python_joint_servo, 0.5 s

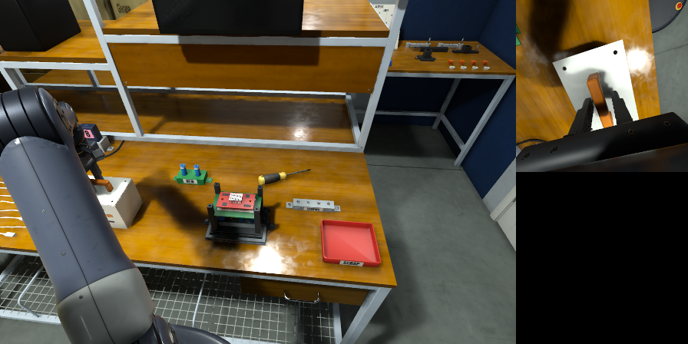R joints -40 52 58 1 70 -51, 499 374 136, -1 1 -100, -100 -1 1, 32. Torso joints 575. Base. Camera -9 -187 710, 72 11 -68, 13 -99 -3
arm.servo_j([-0.700, 0.911, 1.005, 0.013, 1.226, -0.882])
arm.gripper.move(0.032)
torso.move(0.575)
base.move(0.000, 0.000, 0.000)

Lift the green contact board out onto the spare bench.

arm.servo_j([-0.681, 0.845, 1.002, 0.012, 1.297, -0.899])
arm.gripper.move(0.095)
